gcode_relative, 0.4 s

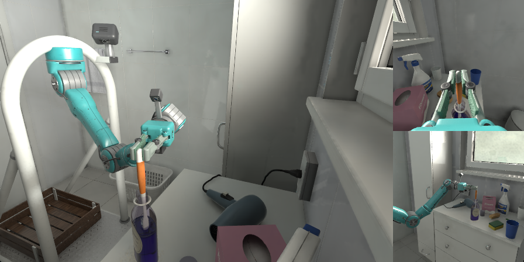R 1006 -415 372, 26 -97 0, -97 -26 0, 11. Camera 1248 -733 554, -35 88 -33, 93 38 2

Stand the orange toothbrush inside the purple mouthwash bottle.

G91 G1 X-0.1 Y0.7 Z-51.9 A0.0 B0.0 C0.0 S0.0
